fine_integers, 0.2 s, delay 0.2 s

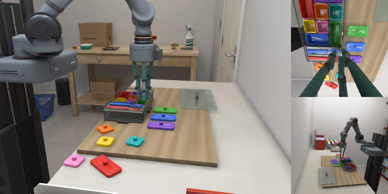R 474 44 110, 0 0 -100, 70 71 0, 22. Base. Camera 644 -830 409, -17 93 -33, 98 18 0
47369,4394,10992,11946,29029,1,2206,0,0,0

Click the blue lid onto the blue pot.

54593,4622,8456,8603,30227,47,2206,1,17,-1
